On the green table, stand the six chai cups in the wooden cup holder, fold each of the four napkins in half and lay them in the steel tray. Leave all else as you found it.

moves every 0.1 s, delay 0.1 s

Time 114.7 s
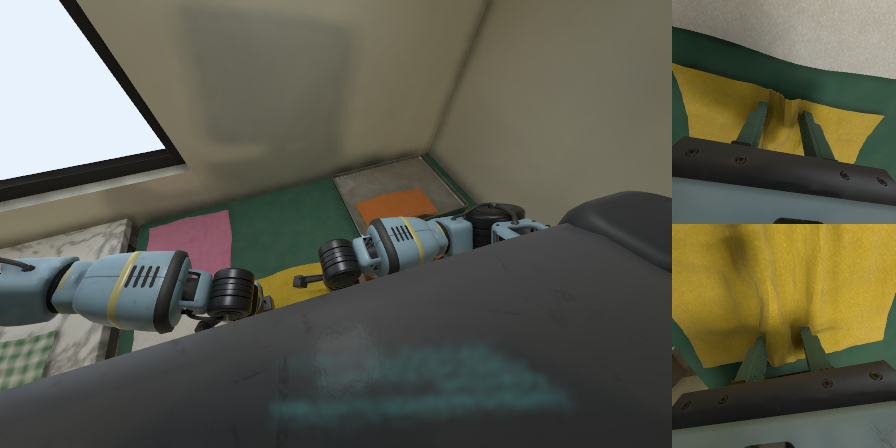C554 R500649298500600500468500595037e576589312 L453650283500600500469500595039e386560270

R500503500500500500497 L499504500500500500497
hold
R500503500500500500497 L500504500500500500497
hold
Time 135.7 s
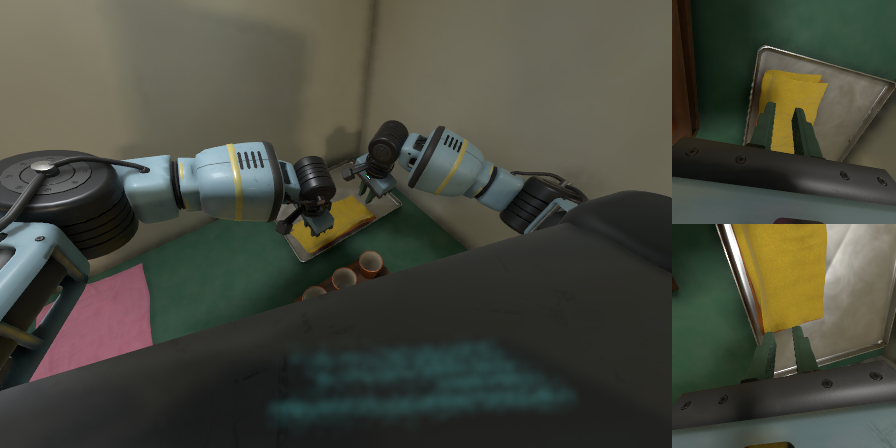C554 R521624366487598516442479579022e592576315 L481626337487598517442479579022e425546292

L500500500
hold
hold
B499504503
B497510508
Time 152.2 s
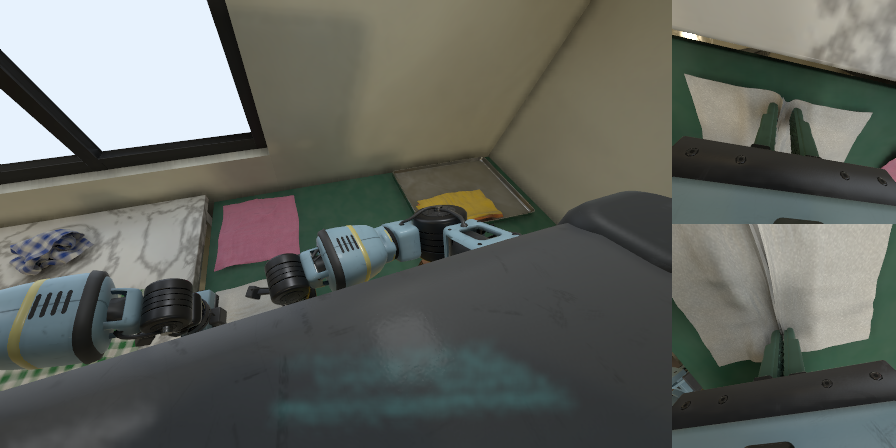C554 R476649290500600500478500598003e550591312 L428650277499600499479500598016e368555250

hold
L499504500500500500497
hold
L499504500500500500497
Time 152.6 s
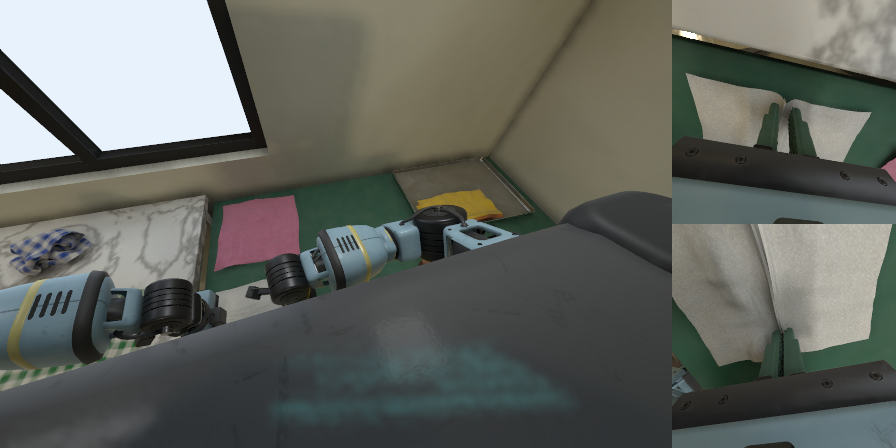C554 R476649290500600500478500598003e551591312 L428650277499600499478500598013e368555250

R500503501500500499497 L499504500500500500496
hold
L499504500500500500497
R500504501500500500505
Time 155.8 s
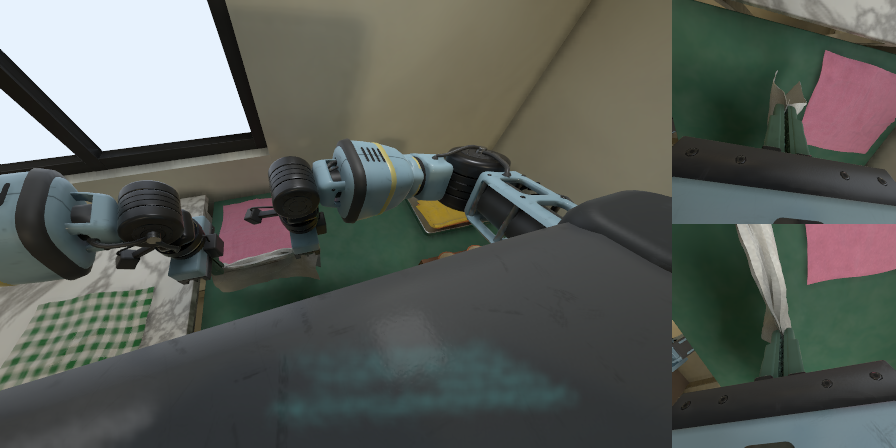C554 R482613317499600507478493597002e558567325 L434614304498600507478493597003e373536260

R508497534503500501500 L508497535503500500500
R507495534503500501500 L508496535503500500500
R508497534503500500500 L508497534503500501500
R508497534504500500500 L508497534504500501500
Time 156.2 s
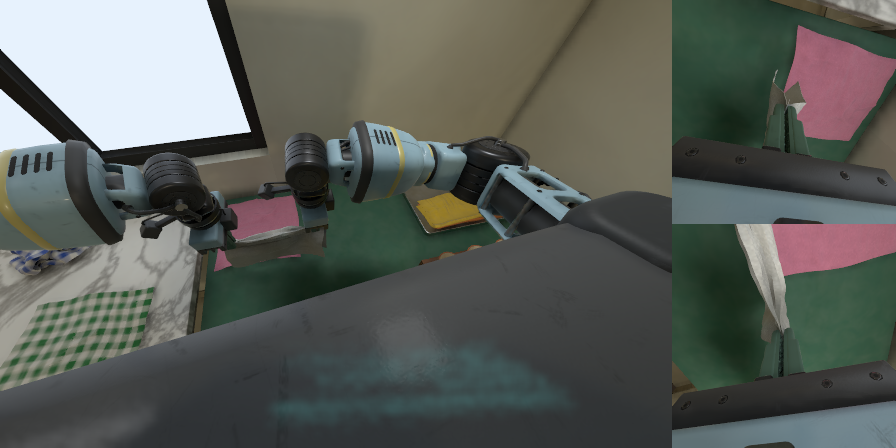C554 R486611332498599511478488597002e564564326 L437613319497599511478489597003e380535267

R508496535504500501500 L508496535504500501500
R507497535503500501500 L508497534504500501500
R507497533503500501500 L508497532503500500500
R507497530503500501500 L507497530503500500500
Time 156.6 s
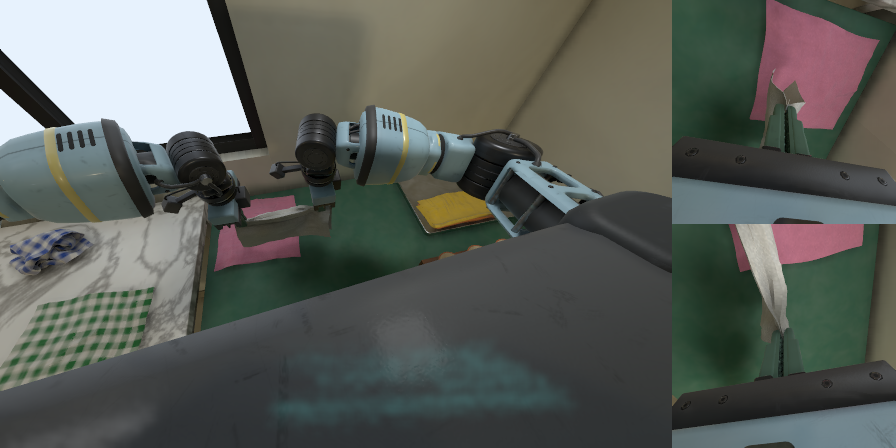C554 R489610347497599516478484596002e567562327 L441611334496599516479484596003e387536275

R506498523503500501500 L505497523503500500500e514498510
R503498516 L503498516502500501500
R501499508 L501499508
R500500502
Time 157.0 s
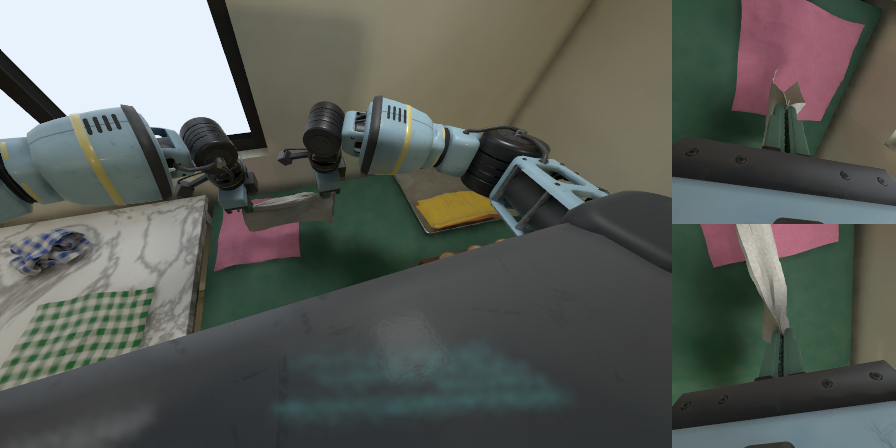C554 R491609355496598519478480596002e569560327 L443610343495598519479481596003e394536279

hold
hold
hold
hold
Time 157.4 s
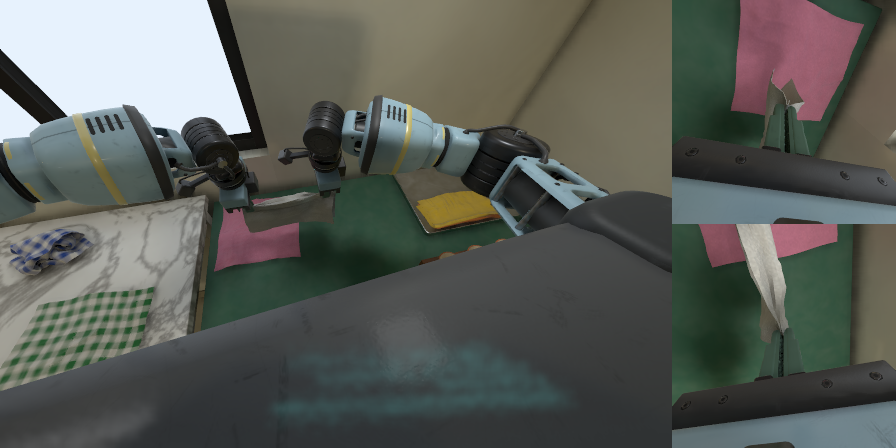C554 R491609356496598519478480596002e569560327 L443610343495598519479481596003e394536279

hold
hold
hold
hold
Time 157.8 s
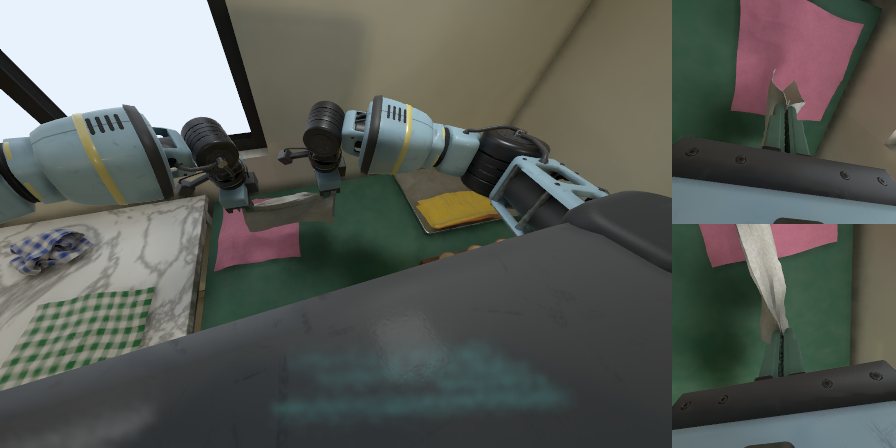C554 R491609356496598519478480596002e569560327 L443610343495598519479481596003e394536279

hold
hold
hold
B501498498
B502494496
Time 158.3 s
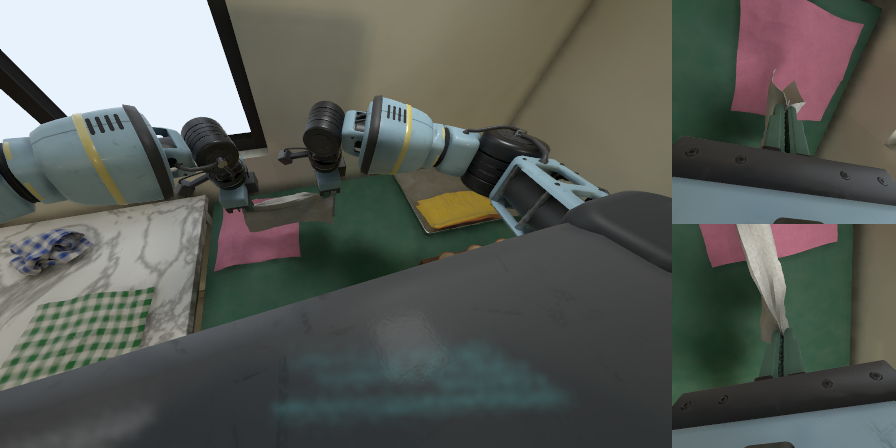C554 R491609356496598519478480596002e569560327 L443610343495598519479481596003e394536279

B503489493
L502500501 B504484491
B505480488
B507477486
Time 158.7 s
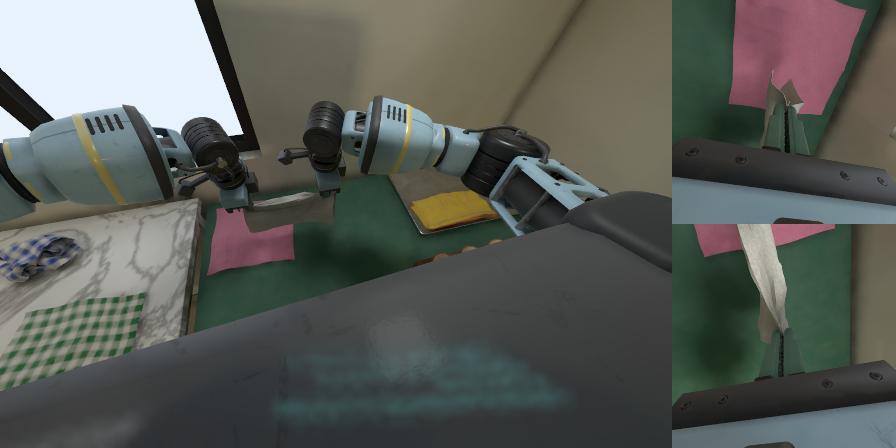C554 R492609356496598519478480596002e569560327 L443610343495598519479481596003e394536280

B508474484
B508471482
B508468480
B509465479
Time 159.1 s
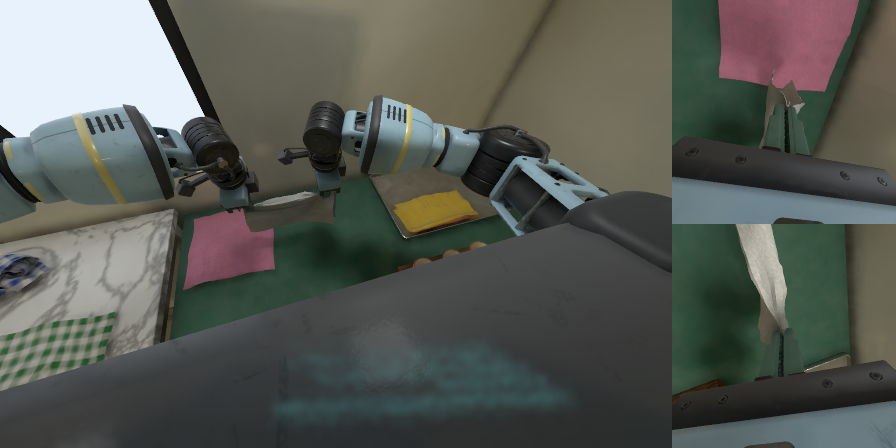C554 R492609356496598519478480596002e569560327 L443610343495598519479481596003e394536279

B510464478
B511463477
B511462477
B510462477
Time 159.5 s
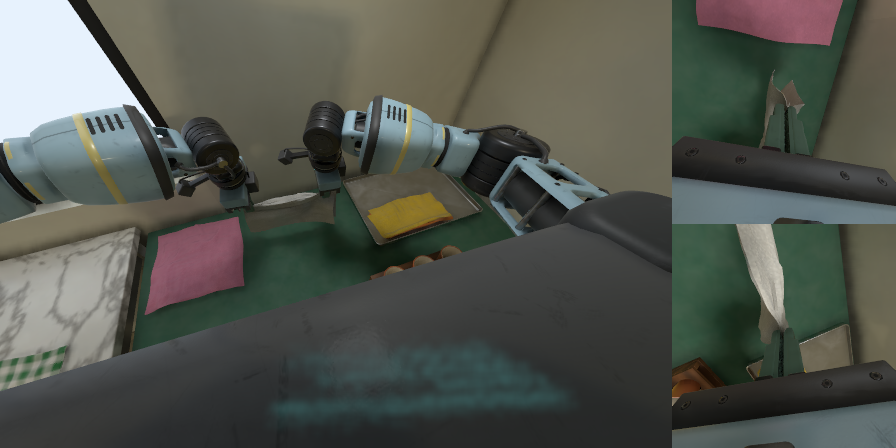C554 R491609356496598519478480596002e569560327 L443610343495598519479481596003e394536279

B510461476
B510462477
B510464478
B509466479
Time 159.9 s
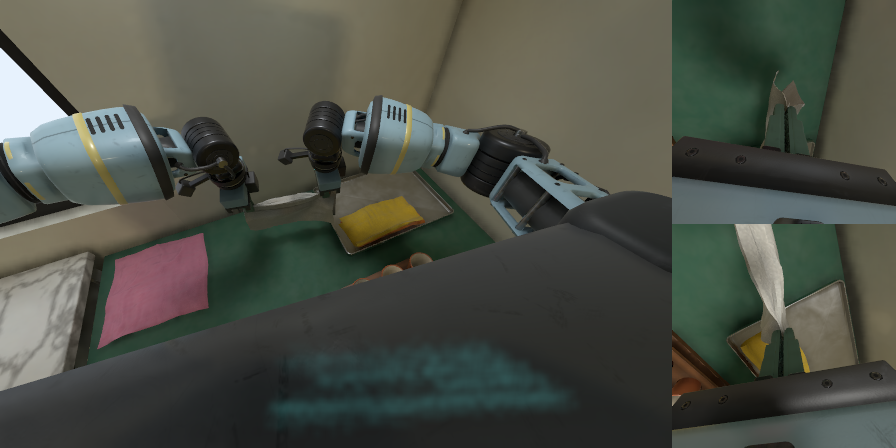C554 R491609356495598519478480596002e569560327 L443610343495598519479481596003e394536279

B509468480
B508470482
B507473483
B507476485
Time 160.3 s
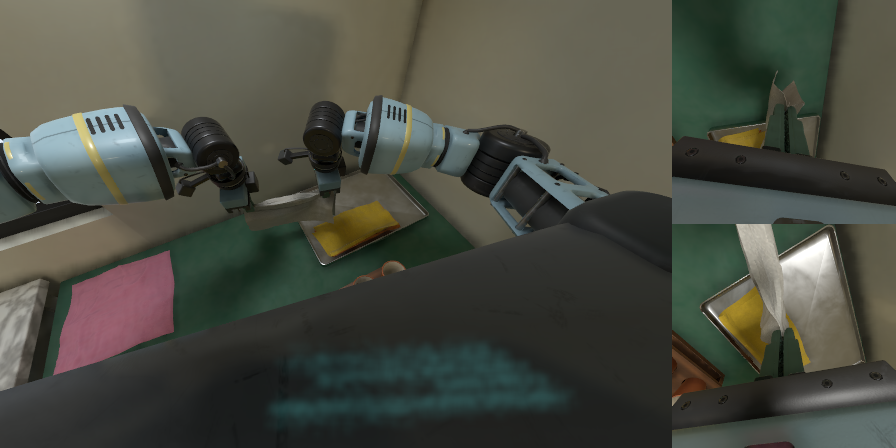C554 R491609356495598519478480596002e569560327 L443610343495598519479481596003e394536279

B506481488
B504484490
B503488493
B502493496
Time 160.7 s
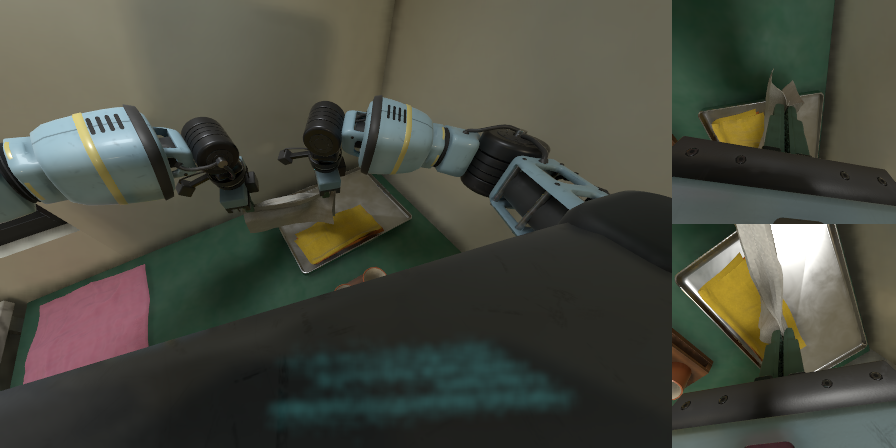C554 R491609356495598519478480596002e569560326 L443610343495598519479481596003e394536279

B501497498
hold
hold
hold
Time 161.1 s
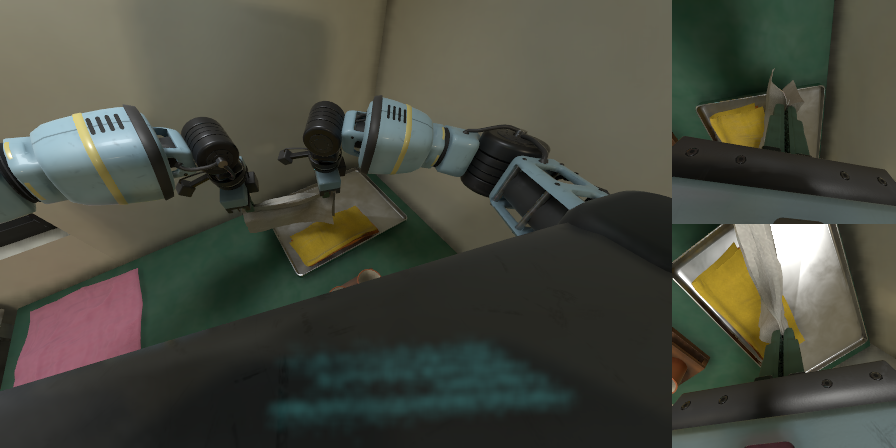C554 R491609356496598519478480596002e569560327 L443610343495598519479481596003e394536279

hold
hold
hold
hold
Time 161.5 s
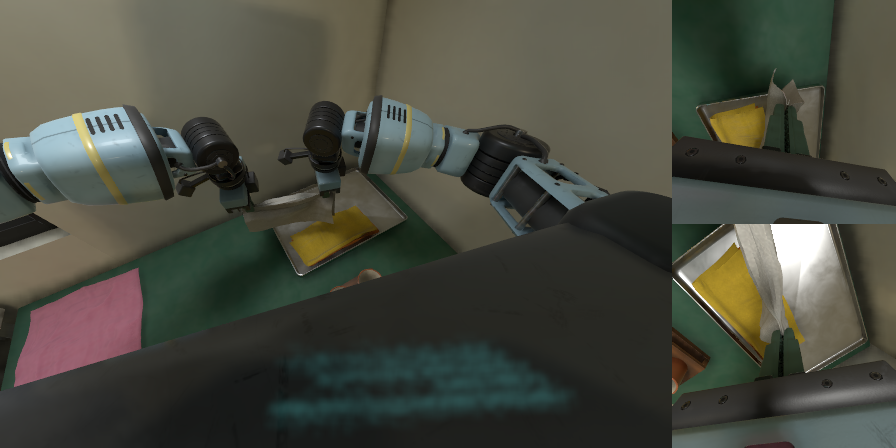C554 R491609356496598519478480596002e569560327 L443610343495598519479481596003e394536279

hold
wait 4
Re499506499
Re497516496
Re495523494
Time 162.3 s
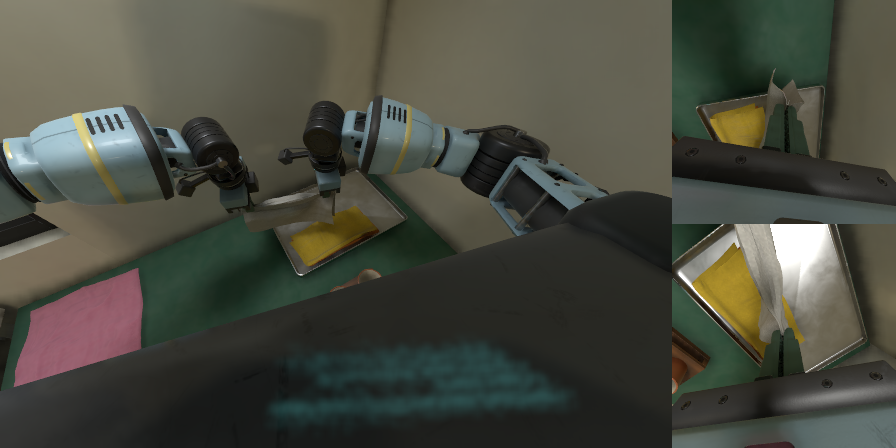C554 R491609356496598519478480596002e569561327 L443610343495598519479481596003e394536279

Re494523493
Re493523492
R499500500e492523491
Re492520492
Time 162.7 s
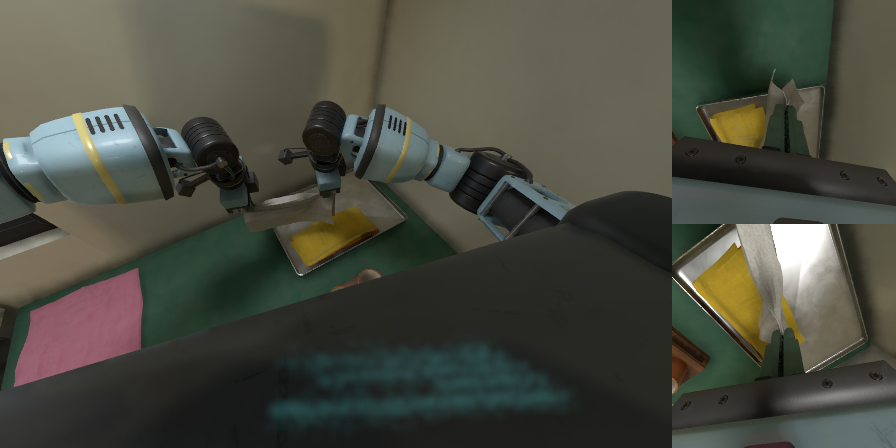C554 R491609356495598519478480596002e567571324 L443610343495598519479481596003e394536279

hold
hold
hold
hold
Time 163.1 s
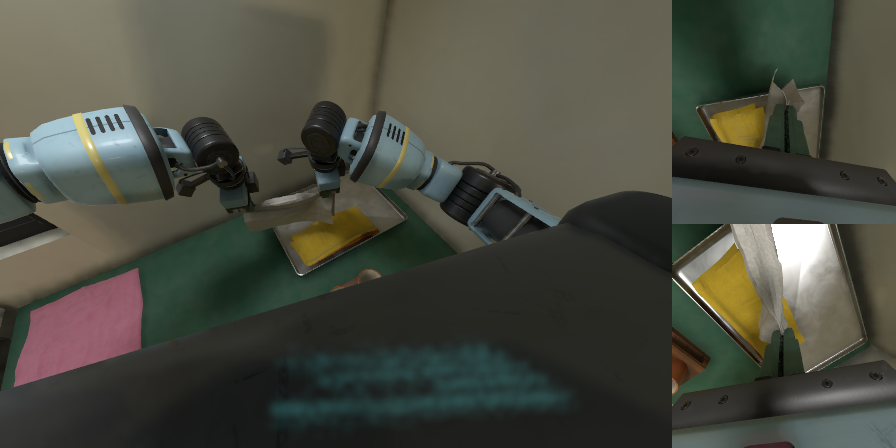C554 R491609356496598519478480596002e564576322 L443610343495598519479481596003e394536279

hold
hold
R501500507501498501500 L502501505501498500500
R503501515503497501500 L504501511503497501500
R504502525505495502500 L506502517505495502500
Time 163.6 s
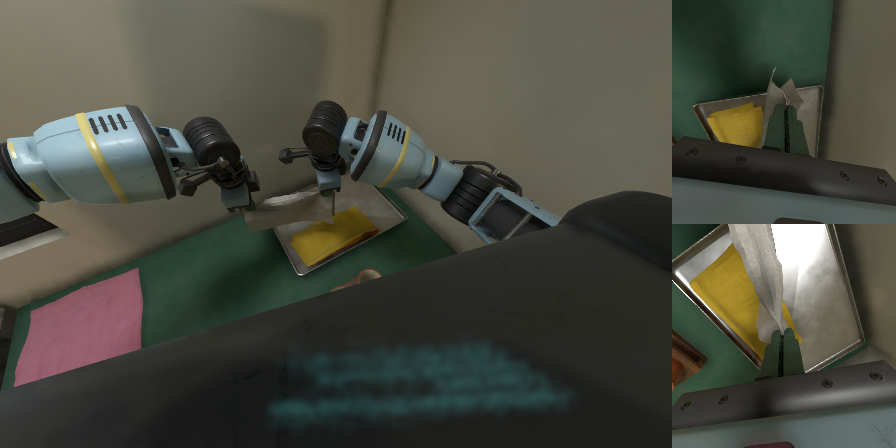C554 R492609358495598520477479595002e565576322 L443611345495598520477480595003e395536280

R504503531507493502500 L508502521507493502500
R505502535507492502500 L509502524508492502500
R505502536507492503500 L509502525508492502500
R504503537508492503500 L508503525508492502500
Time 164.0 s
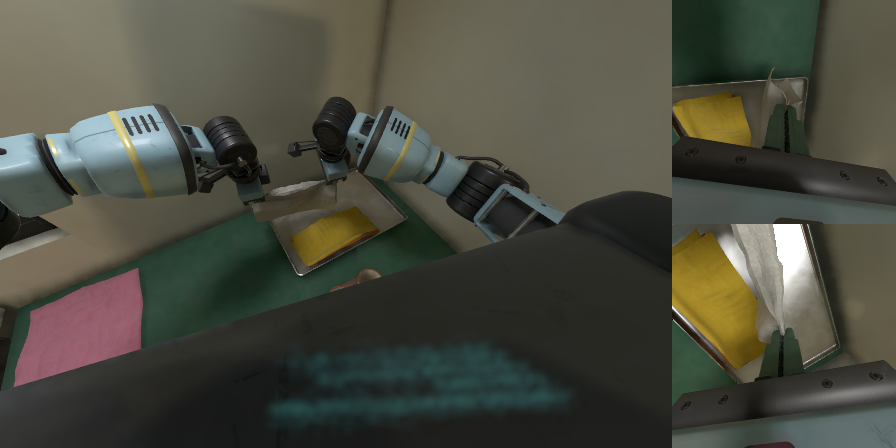C554 R493610369491596527469471591002e567574322 L446611352490596527470471591003e401537284

R503504536508492503500 L508504525507492503500
R500504534507494503500 L504505524506493503500
R497505532505495503500 L500505524506495502500
R493507530505495503500 L498506523505496502500
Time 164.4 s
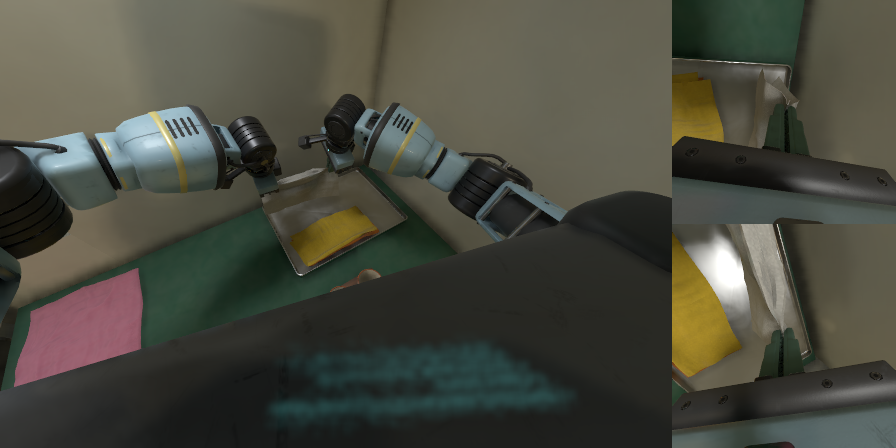C554 R494612386482591536460460582002e567573323 L449613364482592536460460582003e411540288

R493507530505496502500 L497507523505495502500
R493507530505496502500 L497508524505495503500
R494507529505496503500 L497508523505496503500
R494509523504497502500 L498509518504497502500
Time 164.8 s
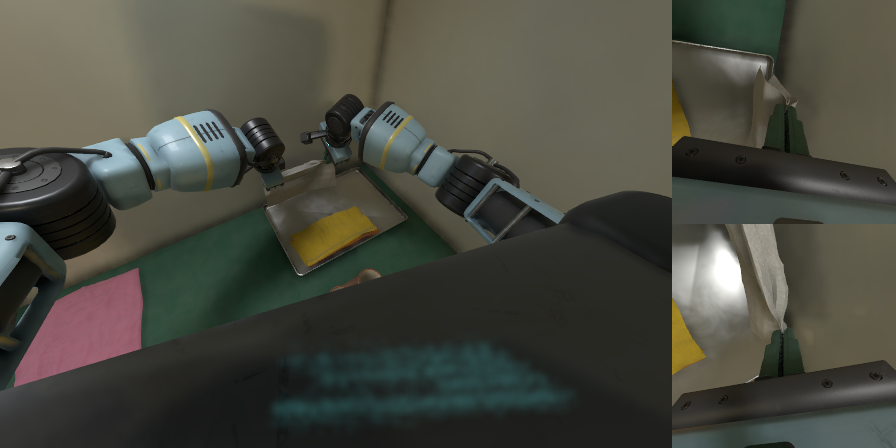C554 R492615400477588541456453577002e561571324 L448617375476588541456453577003e419544291

R495510516503497501500 L498510513503498501500
R497513508 L499513507
R500516503 L500515502
R502515498 L502515498
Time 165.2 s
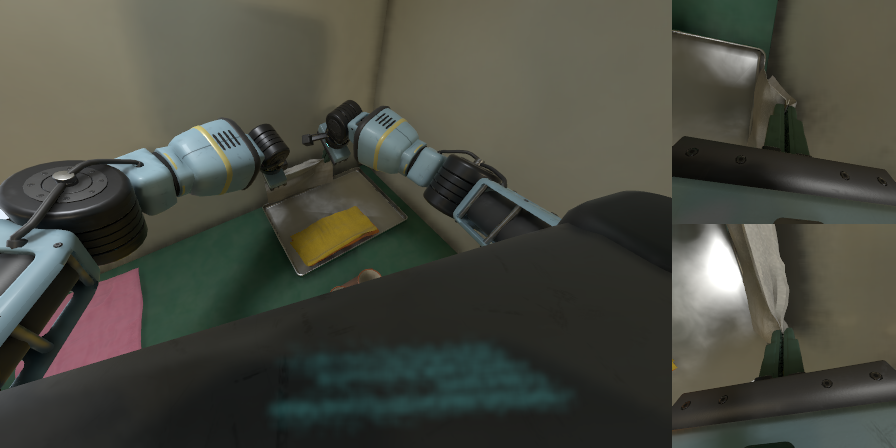C554 R490620406474586543455450574002e555571324 L447622380474586543455450574003e426549292

R503511494499500500500 L503511495499500499500
R506508490498500499500 L506508490498500499500
R508506487497500498500 L507506487497499499500
R509504487497500498500 L508504487497500498500
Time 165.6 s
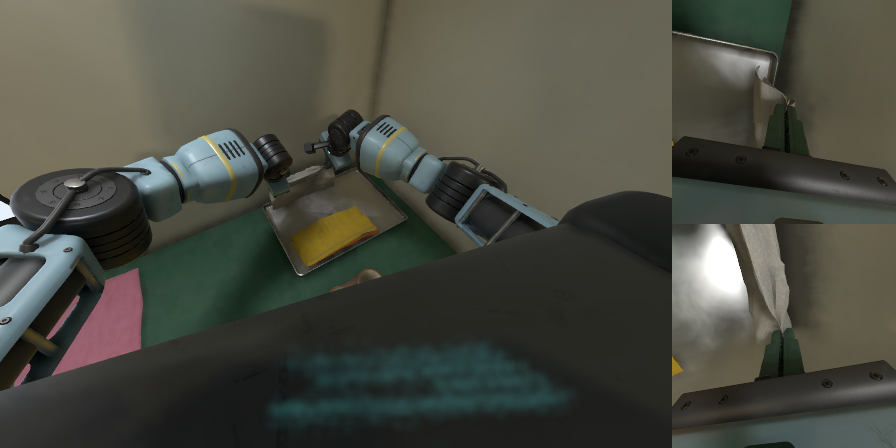C554 R492625403475587542454451574002e557574322 L449626376475587541455451575003e426552291

R508505486496500499500 L508504487497500498500
R508506486497500499500 L508505486497500498500
R508507486497500498500 L509507486497500498500
R509508486497500498500 L509508486497500498500
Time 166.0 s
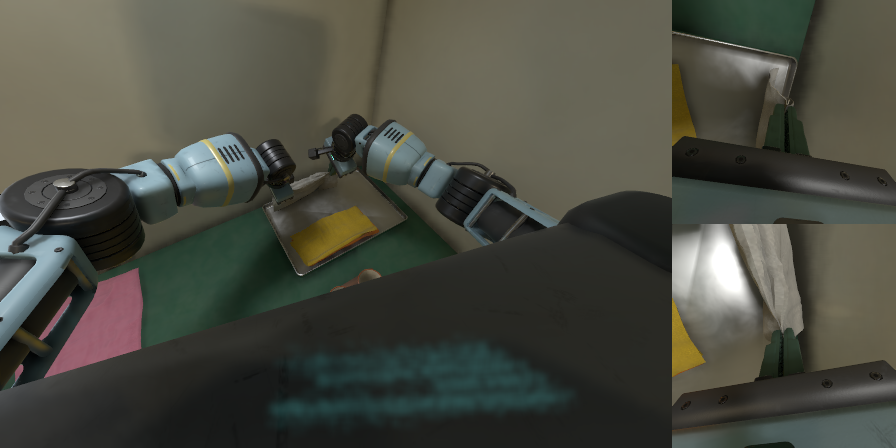C554 R496627397477590538453456576002e562576322 L452628371477590538453456577003e424552291

R508509487 L508509486
R508508488498500499500 L507508488498500499500
R506507490498500499500 L506507490498500499500
R503503494499500499500 L504504494
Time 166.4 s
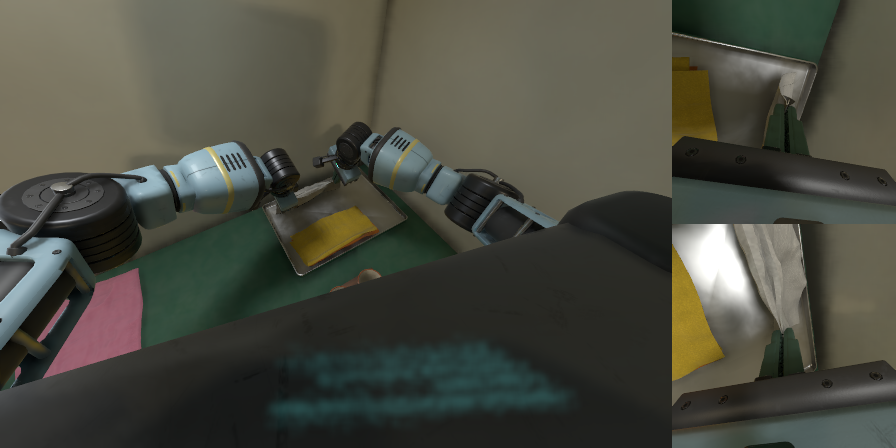C554 R499631391479591535452459578002e567579320 L456632365479591535452459578003e423553291

hold
R500500500
hold
hold
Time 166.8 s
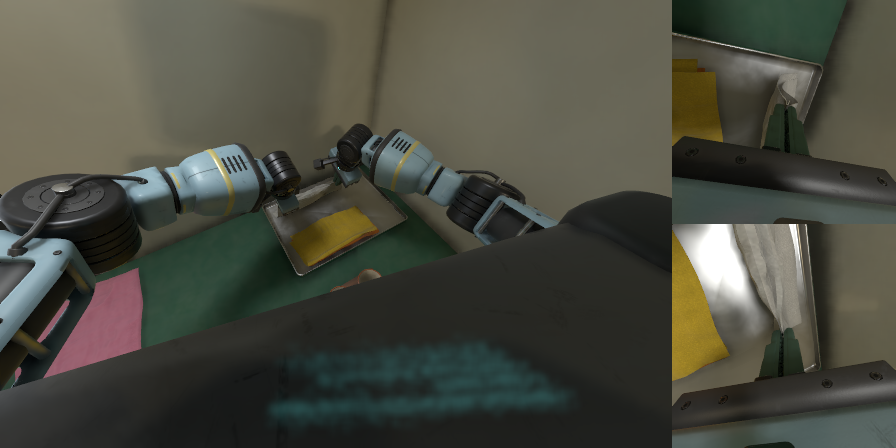C554 R500631390479592534452460578002e568579320 L456632364479592534452460578003e422553290

hold
R502503497 L502503497
R504507494499500500500 L505507494499500500500
R505510492 L506510492
R505510491 L506510491
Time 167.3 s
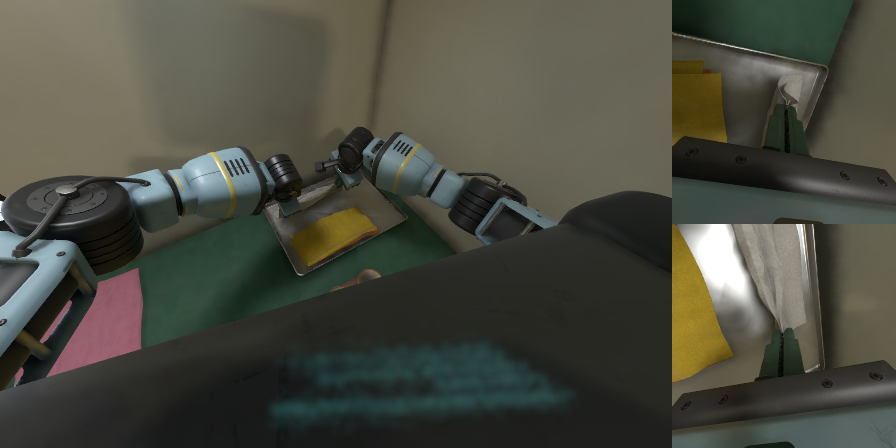C554 R501633389479592533452461579002e570580319 L458634362479592533452461579003e423554290

R506510491499500499500 L505510491499500499500
R506510491 L505510491
R505510492 L505509492
R504510493 L505509493
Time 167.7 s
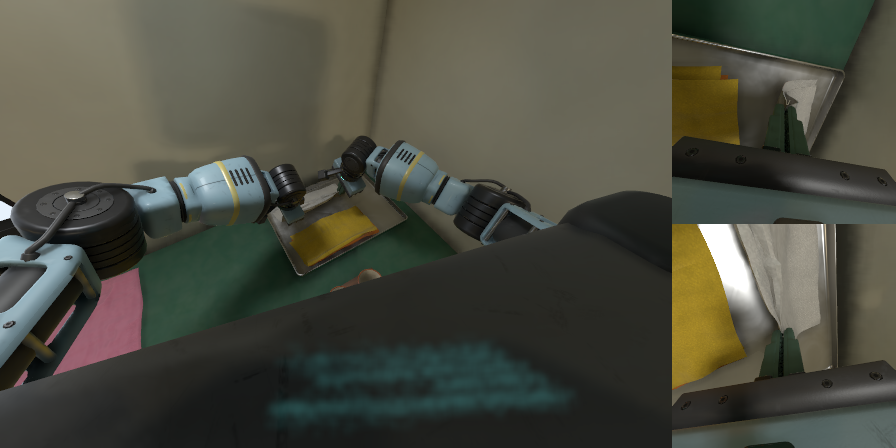C554 R503637385480592533452462579002e573583317 L460639359480592533452462579003e423556290

R504509494 L505509494
R504509494 L504509495
R503508495 L503508495
R503508495 L503508495
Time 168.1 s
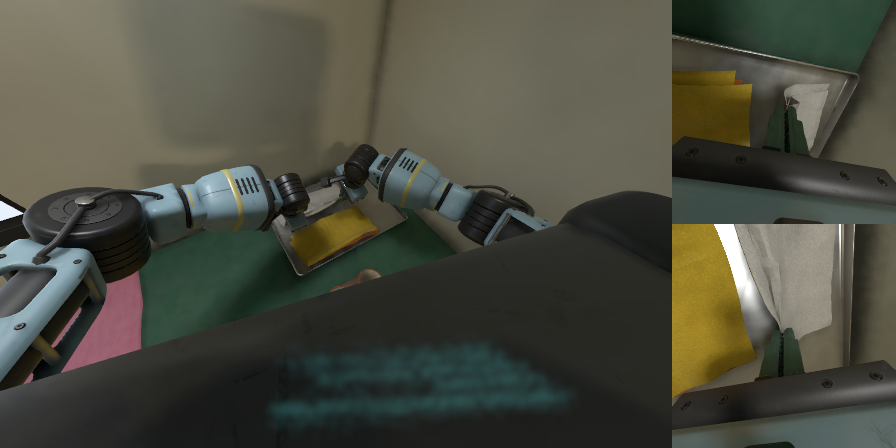C554 R505641382480592533452462579002e575585315 L462642356480592533452462579003e423558290

R502508495 L503508495
R502507496 L502507496
R502504498 L501505498
R501502499
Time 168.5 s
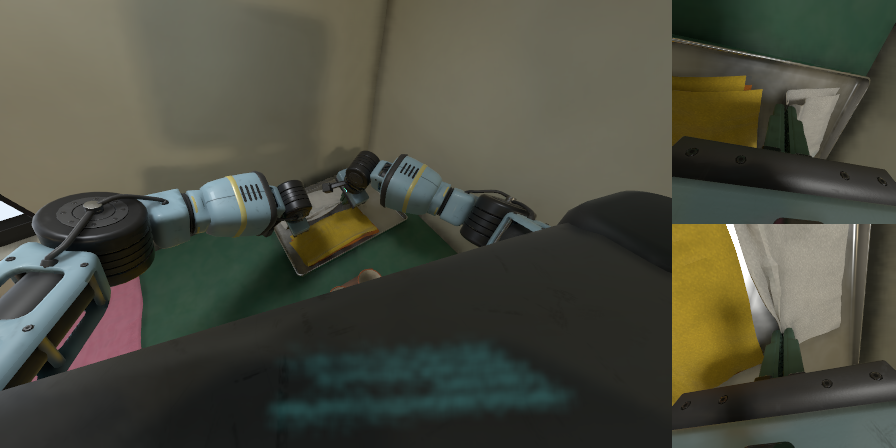C554 R506644380480592533452462579002e576586314 L463646354480592533452462579003e424560289

L500500500
hold
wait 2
R500500500500500500520 L500500500500500500520
hold
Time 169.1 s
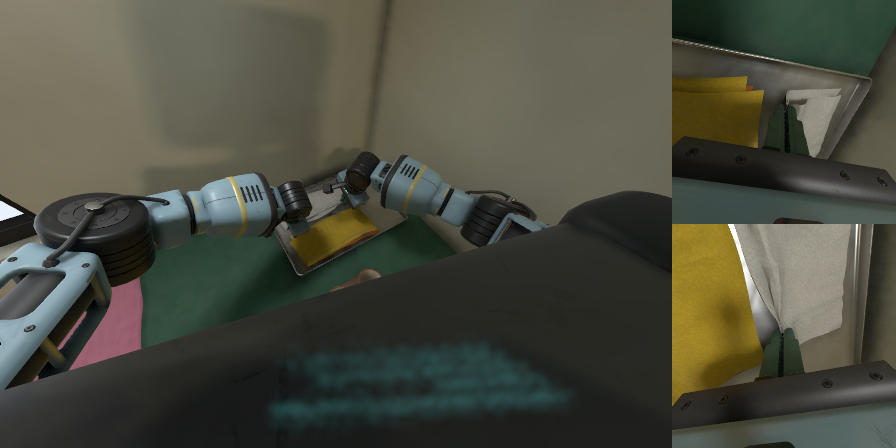C554 R506645380480592533452462579002e577586314 L463646354480592533452462579003e424560289

hold
hold
hold
hold
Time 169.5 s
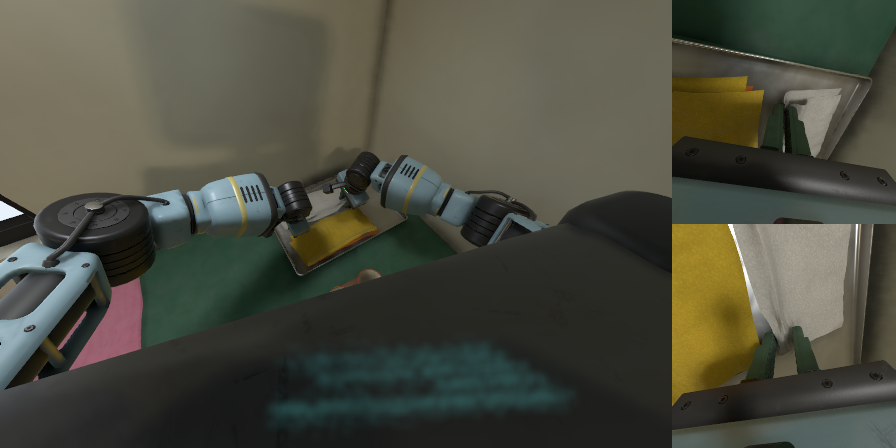C554 R506645380480592533452462579022e577587314 L463646354480592533452462579012e424560289

hold
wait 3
R502496498499500500500 L501496498499500499500
R503492496499500499500 L502491495e497491502
R503489495499500499500 L503488494499500499500
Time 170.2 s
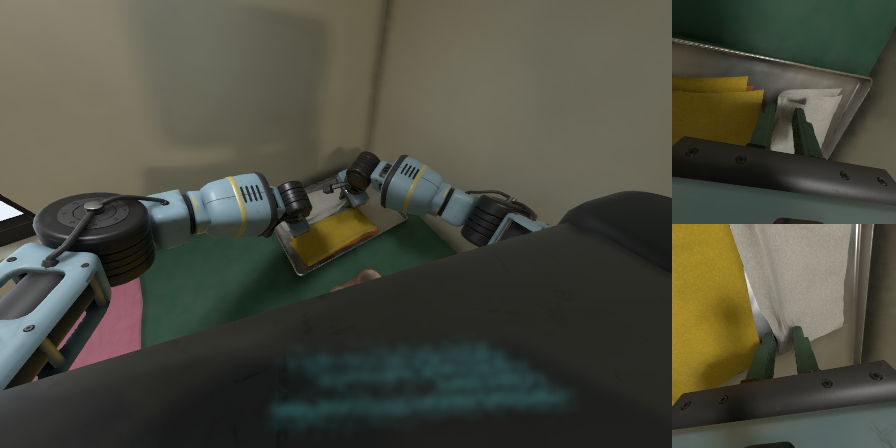C554 R506644380480593532452462579022e577586314 L463645354481593532452463579023e424560289

R503488495498500499500e506492503 L503489494498500499500
R503488496498500499500 L503488496498500499500
R502486497497500498500 L502486497498500499500
R501482498496500498500 L501481498496500498500
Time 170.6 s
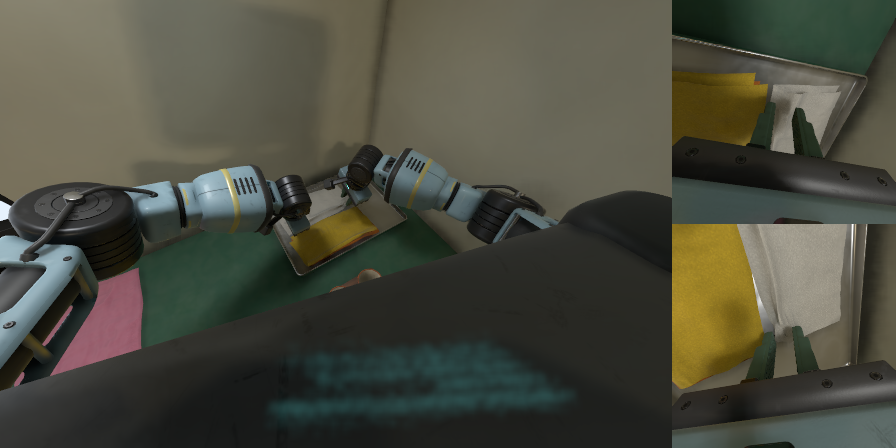C554 R507639378482594530451465580022e579584315 L464640352482594530451465580023e422555290

R500475500495500497500 L500476499495500497500
R500473500494500496500 L500474500494500496500
R500474500494500496500 L500475500494500496500
R500480500495500497500 L499479500495500497500
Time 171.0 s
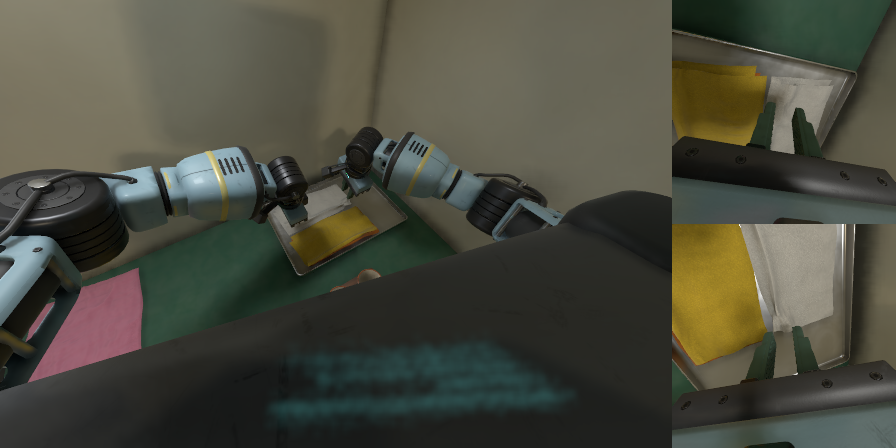C554 R508629377486596523450473582022e577579318 L465631351486596524450473582023e419550290

R500485500497500498500 L500485500497500498500
R500492500 L500493500
R500497500499500500500 L500497500
hold
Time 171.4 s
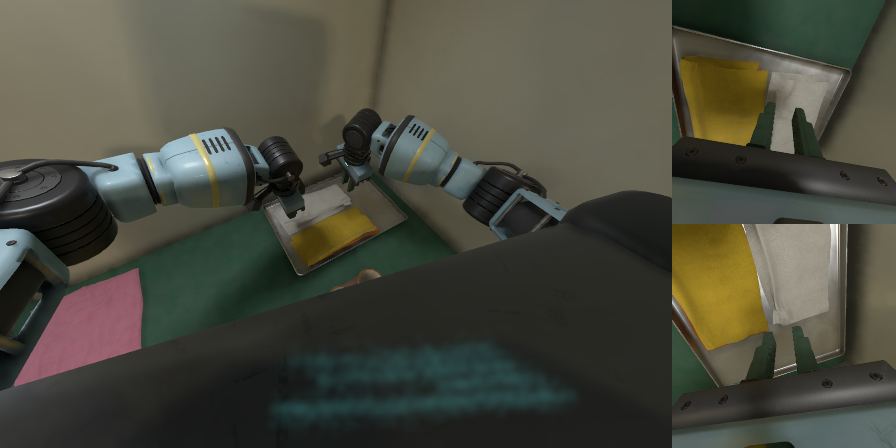C554 R508623377489598519449478583022e575575321 L465624351489598519449478583023e418547290

hold
hold
B500503502
B499507507
B499512512
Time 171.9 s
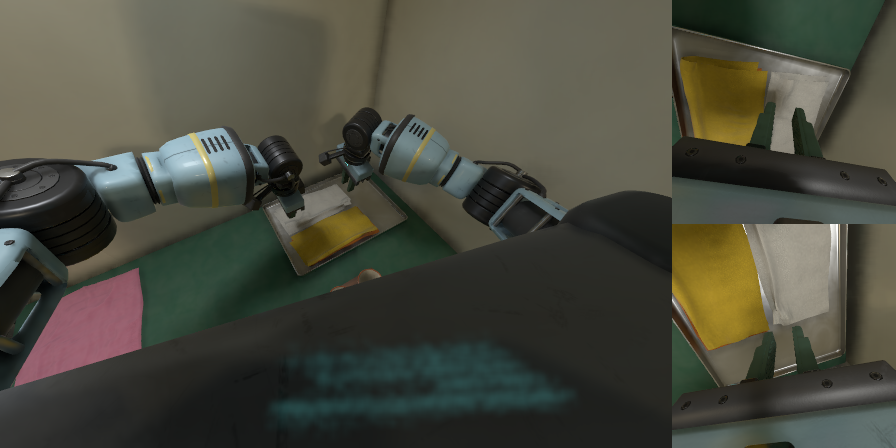C554 R507623377488598518449479583022e575575321 L464624351489598519449478583023e417547290

B499516516
B499520520
B498524525
B497528528
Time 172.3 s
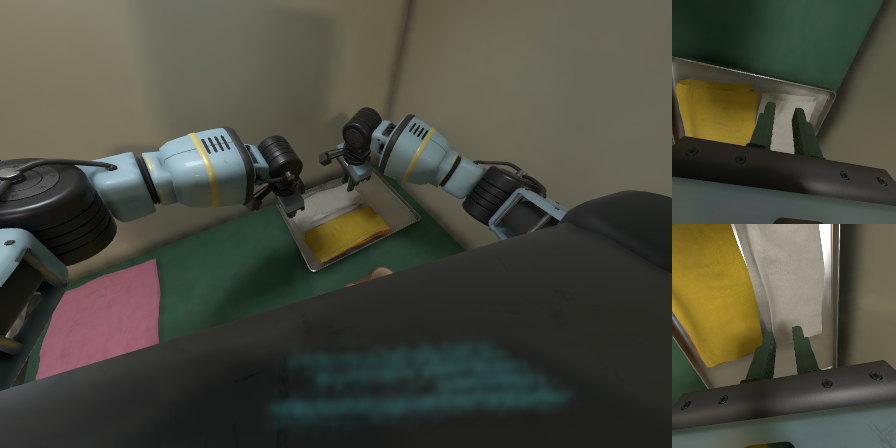C554 R508623377489598518449479583022e575575321 L464624351489598519449478583023e417547290

B497531531
B497534533
B497536536
B496536537
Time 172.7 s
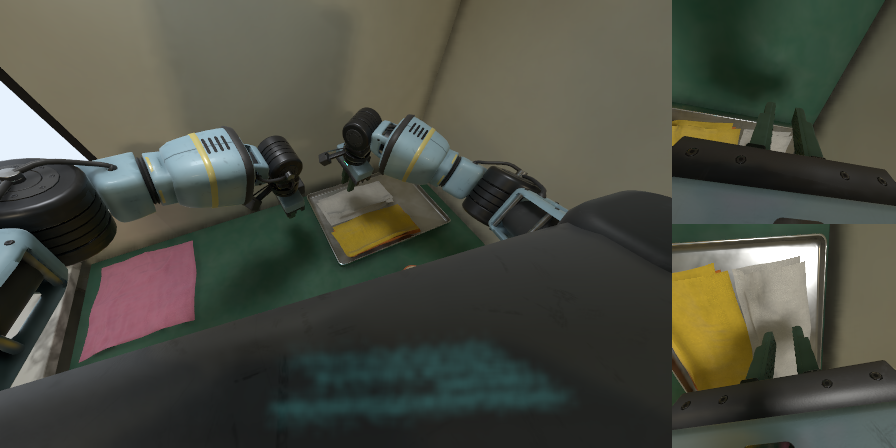C554 R508623377489598518449479583022e575575321 L464624351489598519449478583023e417547290

B496537538
B496537537
B497537537
B497536536
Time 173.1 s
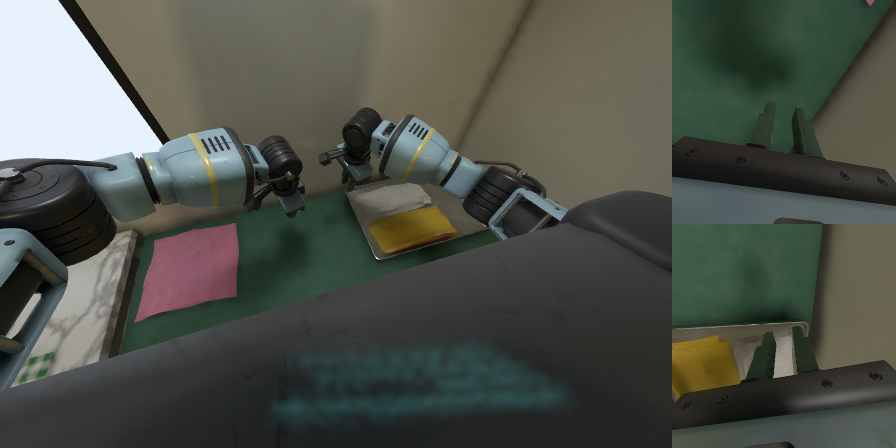C554 R508623377489598518449479583022e575575321 L465624351489598519449478583023e418547290

B497534534
B497531531
B497529529
B497526526
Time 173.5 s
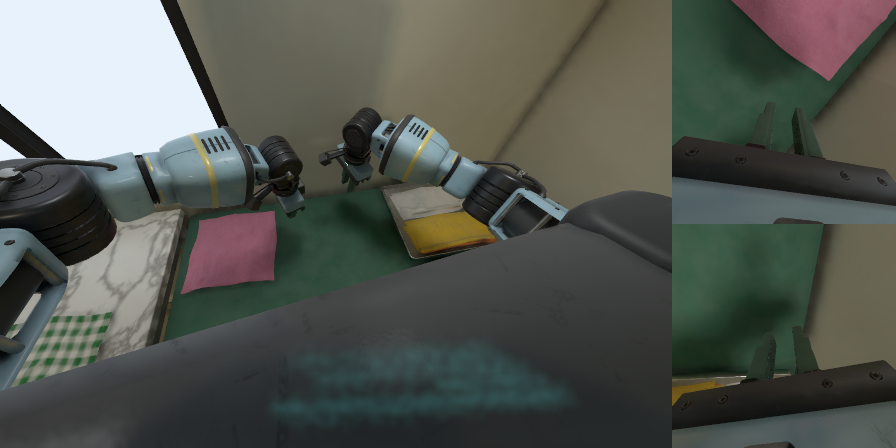C554 R508623377489598518449479584022e575575321 L465624351489598519449478583023e418547290

B498522522
B499517518
B499513513
B499508508
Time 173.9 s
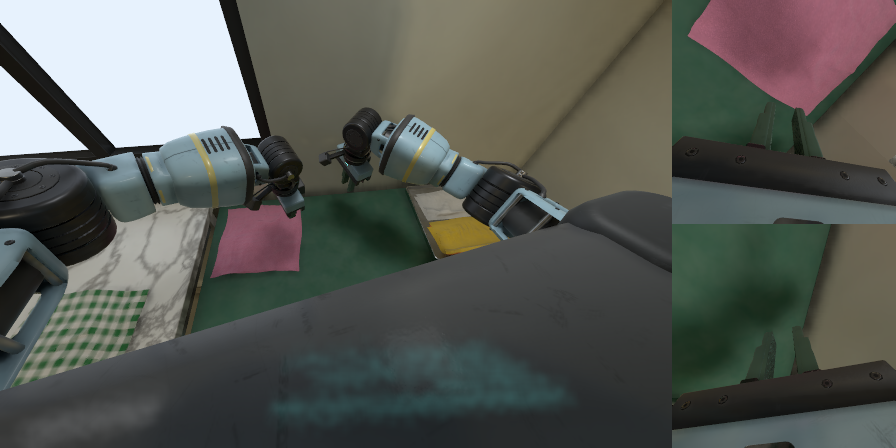C554 R508623377489598518449479584022e576575321 L465624351489598519449478583023e418547290

hold
L501500500
hold
hold
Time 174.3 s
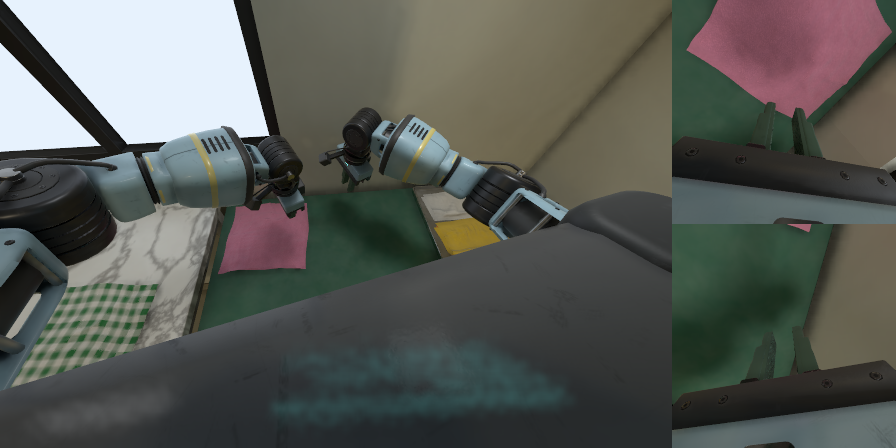C554 R508623377489598518449479583022e575575321 L465624351489598519449478583023e418547290

hold
hold
hold
hold
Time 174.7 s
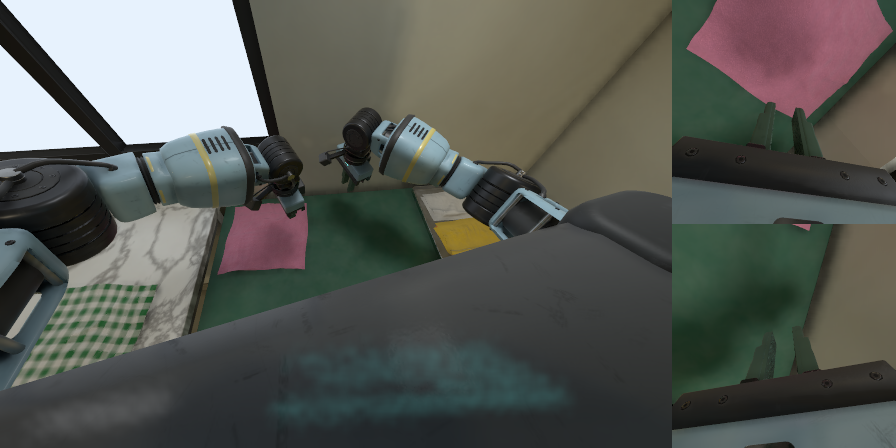C554 R508623377489598518449479583022e575575321 L465624351489598519449478583023e418547290

R495501497499502500536 L494501499499502500538
R489501492498504499500 L487501498498504499500
R481502487497506499500 L479502498497506499500
R475503484497508499500 L472503497496508499500
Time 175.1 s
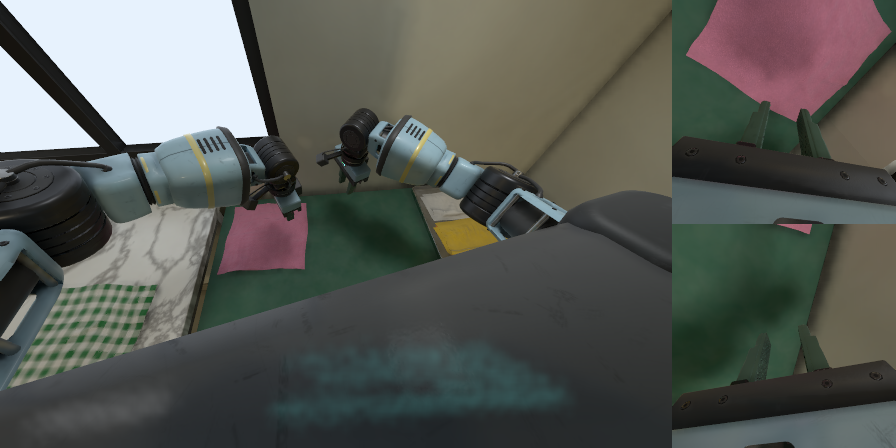C554 R505623376490598517452480585043e573576321 L462624351490598518451480585042e415547289

R471504480496510498500 L466504496496510499500
R468504477495512498500 L463504496495512498500
R465503477495512498500 L461504495494512498500
R465504476495512498500 L460504495494512499500
